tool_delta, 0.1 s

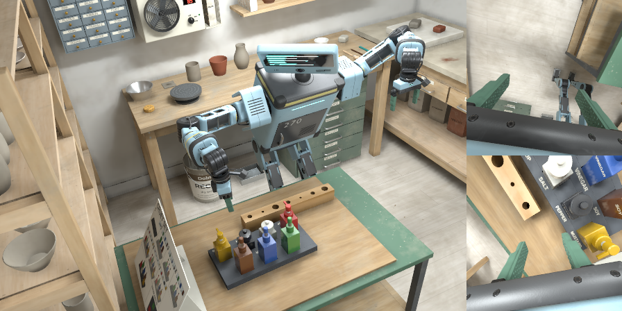R -122 1053 1174, 13 99 1, 8 0 -100, 57. L 657 960 1628, 0 100 0, -92 0 -39, 110. Base. Camera 1238, -6 58 81, 99 10 0

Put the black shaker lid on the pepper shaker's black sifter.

R479446478500495506500 L500500500 B500500500
